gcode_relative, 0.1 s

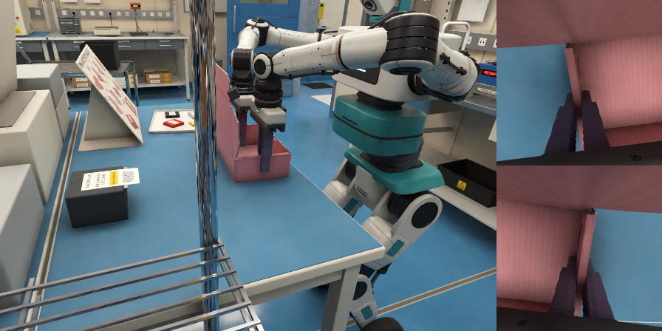R 456 -113 21, -1 -3 -100, -2 -100 3, 9. L 460 112 42, 0 -1 -100, -1 -100 1, 9. Base. Camera 745 838 431, -28 -85 -45, -95 30 3

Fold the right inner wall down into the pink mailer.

T1 G91 G1 X0.0 Y0.0 Z0.0 A0.0 B0.0 C0.0 S48.6
T2 G91 G1 X0.0 Y0.0 Z0.0 A0.0 B0.0 C0.0 S5.9
